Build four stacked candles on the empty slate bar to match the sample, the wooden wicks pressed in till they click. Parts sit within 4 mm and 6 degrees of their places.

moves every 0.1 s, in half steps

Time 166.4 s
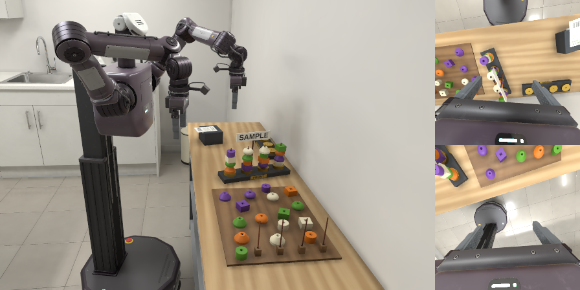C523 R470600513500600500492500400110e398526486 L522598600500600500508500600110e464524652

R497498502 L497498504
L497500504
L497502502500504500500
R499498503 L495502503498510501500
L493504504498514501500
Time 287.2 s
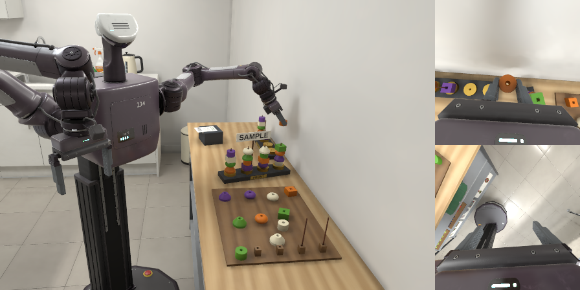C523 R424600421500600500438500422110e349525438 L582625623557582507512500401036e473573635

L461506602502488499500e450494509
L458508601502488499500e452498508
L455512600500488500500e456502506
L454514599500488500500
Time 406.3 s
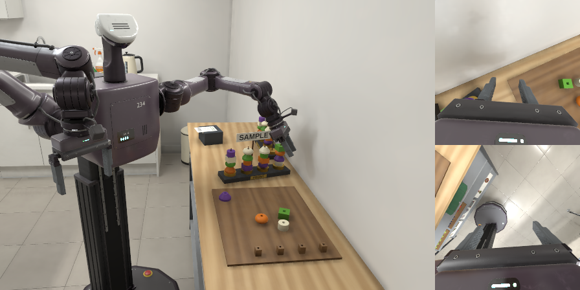C523 R424600421500600500438500422110e349525438 L583638557552582477460500408050e495577626

L499526395499524498500
L494528395500524500500
L487528395500524500500
L483528395500524500500
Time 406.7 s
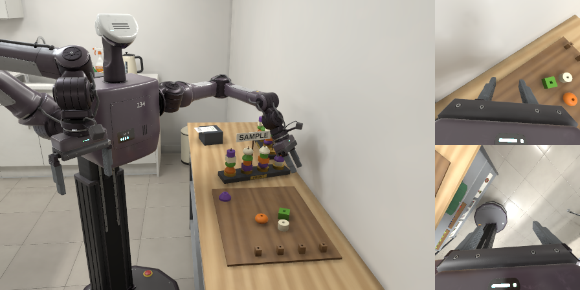C523 R424600421500600500438500422110e349526438 L583645534547582468444500417050e506583616

L477528396499524498500
L471528399499524498500e541520450
L465526400500522500500e540516448
L462524400500522500500
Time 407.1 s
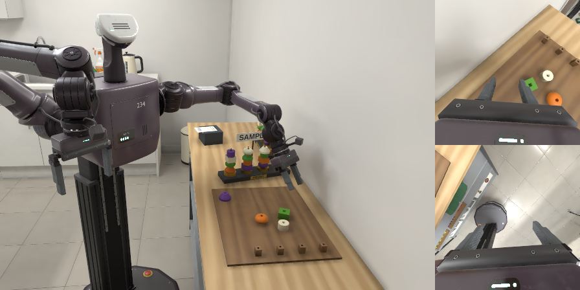C523 R424600421500600500438500422110e349526438 L577652511541582460430500428050e515587606

L457526403499524498500
L455528406499522498500
L455526411500520500500
L458522420500520500500
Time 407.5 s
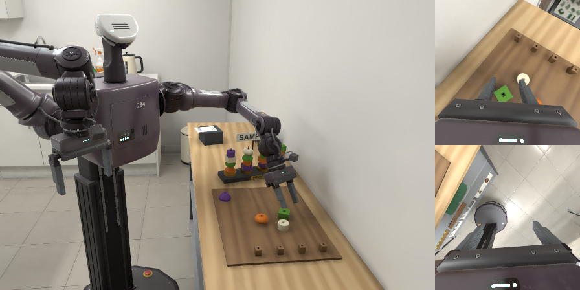C523 R424600420500600500438500422110e349526439 L568658490534582454419500441050e522592593

L469516444498514501500
L480508468498508501500
L489502485500504500500
L495500496
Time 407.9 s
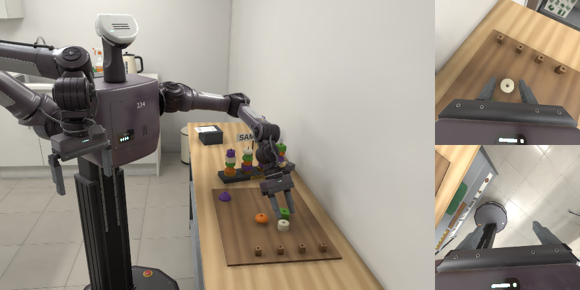C523 R424600420500600500438500422110e349526439 L563661481530582451415500448050e523595587

hold
L498498501
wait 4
L499500503
hold
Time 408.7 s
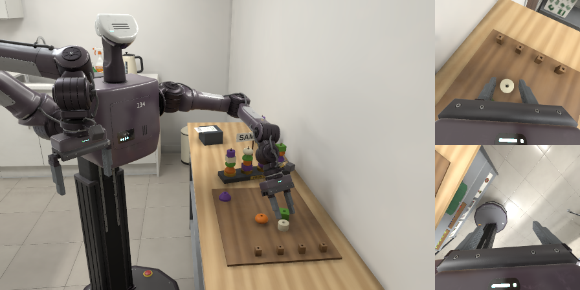C523 R424600420500600500438500422110e349526439 L563661481530582451415500448050e524595587

hold
hold
L498512501
L498526501
L497538502
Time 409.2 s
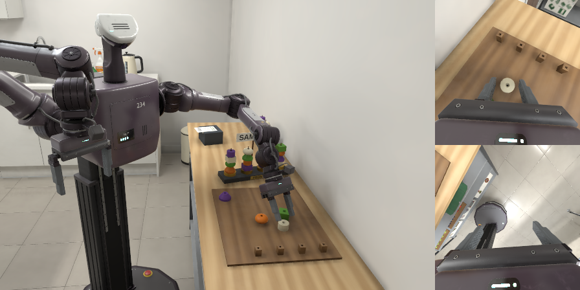C523 R424600420500600500438500422110e349526439 L563664481530582451415500448050e523596587

L497544502
L498536501
L498522501
hold
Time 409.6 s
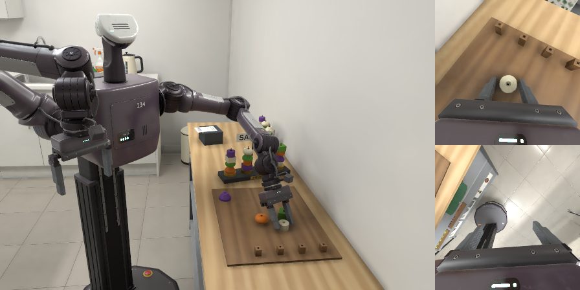C523 R424600420500600500438500422110e349526439 L563672481530582451415500448050e523598587

L497500502
hold
hold
L498498501500500500460
L498498501500500500460
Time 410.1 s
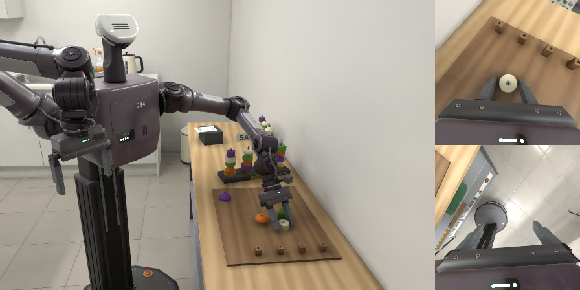C523 R424600420500600500438500422110e349526439 L563672482530582451415500448050e523599587

L498498501499500498460
L498498501499500498460
L498500501500500500464
hold
L498498501
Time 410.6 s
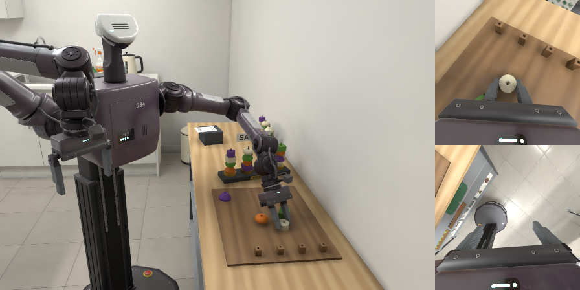C523 R424600420500600500438500422110e349526439 L563672482530582451415500448035e523599587

L499486503
L500470509500498500500
L507452533500492500500
L514442558500486500500
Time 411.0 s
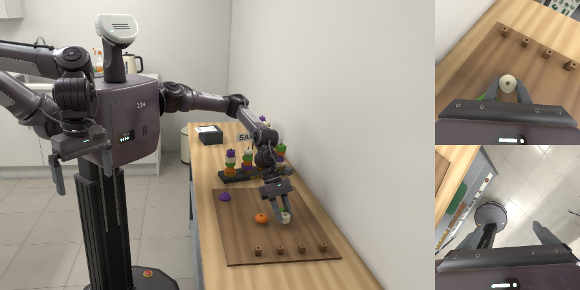C523 R424600420500600500438500422110e349526439 L564665486532582452417500444035e522596590

L518442577500480500500
L522446589500478500500
L524448592500476500500
L522454593500476500500
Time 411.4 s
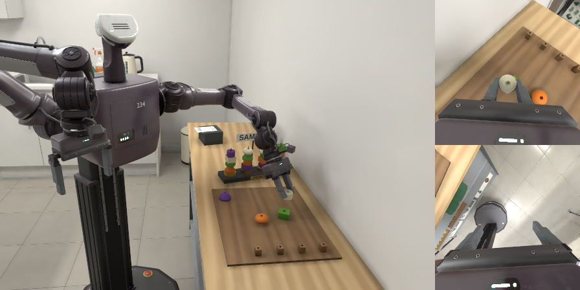C523 R424600421500600500438500422110e349526439 L569653506540582458428500431035e517590603

L522456593500476500500
L523456595500476500500
L523456595501476502500
L523456595500476500500
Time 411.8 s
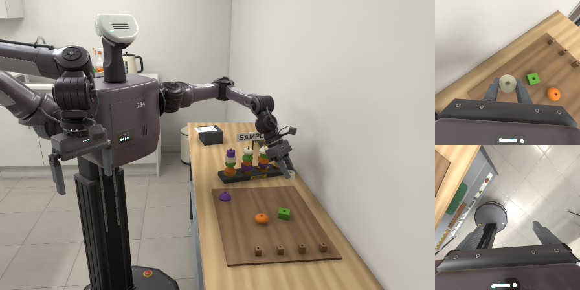C523 R424600421500600500438500422110e349526439 L575644526547582466442499419035e508584614

L523456595500474500500
L521458596502474499500
L521458596502476499500
L520458597500476500500
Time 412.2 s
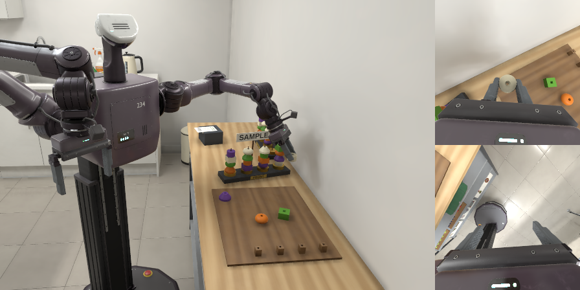C523 R424600421500600500438500422110e349526438 L580635548552582476458500409035e499579622

L514462600500474500500
L511466602500474500500e465496524
L505470603500474500500
L500476603500472500500
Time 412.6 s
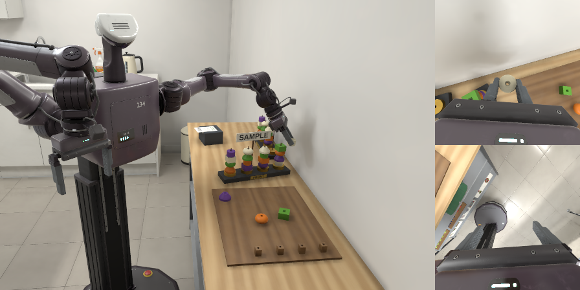C523 R424600421500600500438500422110e349525438 L583628570556582486477499403035e490577628

L495482606502472499500
L489486607502472499500
L481492605500472500500
L475498603500474500500e448492518
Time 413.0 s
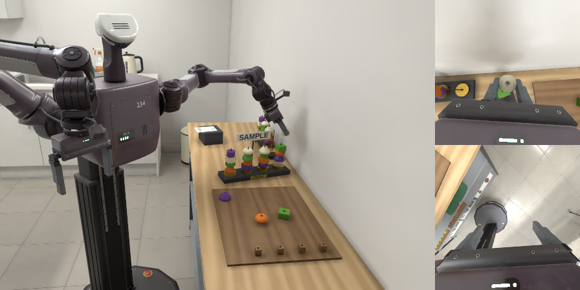C523 R424600421500600500438500422110e349525438 L580626594558582499499499400035e479574633

L471504603501474502500e447494516
L465508602500474500500e448498513
L461514599500474500500
L458516597502474499500
